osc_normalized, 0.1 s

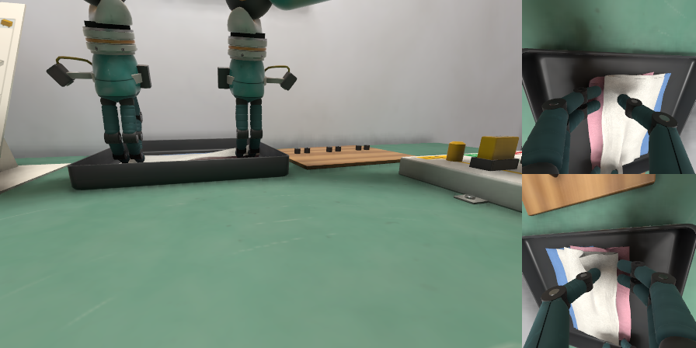R 628 -104 42, 27 0 -96, -96 2 -27, 23, tips 0 -21 146, 12 20 147, -12 19 146. L 628 84 41, 27 0 -96, 96 -1 27, 23, tips 0 20 145, 12 -19 146, -12 -20 146. Base. Head -14 14. Camera 179 -23 103, 94 -24 -25, -25 -97 0

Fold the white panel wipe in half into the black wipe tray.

[-0.019, -0.002, 0.000, 0.001, 0.055, 0.007, 0.63, 0.000, 0.000, 0.000, 0.000, 0.000, 0.000, 0.000, 0.000, 0.000, -0.022, 0.001, 0.003, 0.001, 0.055, 0.000, 0.64, 0.000, 0.000, 0.000, 0.000, 0.000, 0.000, 0.000, 0.000, 0.000, 0.000, 0.000, 0.000, 0.000, 0.000]
